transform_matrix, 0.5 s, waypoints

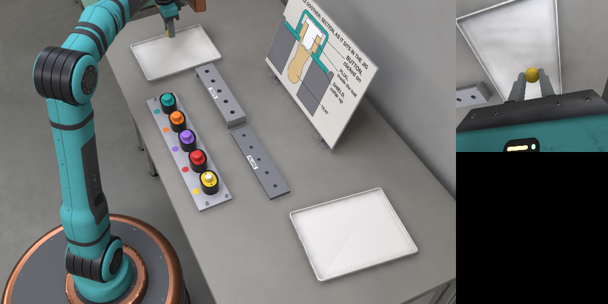R 362 640 928, 0 0 -100, -27 96 0, 26. Camera 407 -778 2003, 6 63 -78, 99 -13 -4
matrix: -0.962 -0.275 0.003 0.362 -0.275 0.962 0.001 0.640 -0.003 0.000 -1.000 0.928; gripper: 0.026

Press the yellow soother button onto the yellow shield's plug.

matrix: -0.961 -0.276 0.002 0.383 -0.276 0.961 -0.001 0.433 -0.002 -0.002 -1.000 0.955; gripper: 0.000
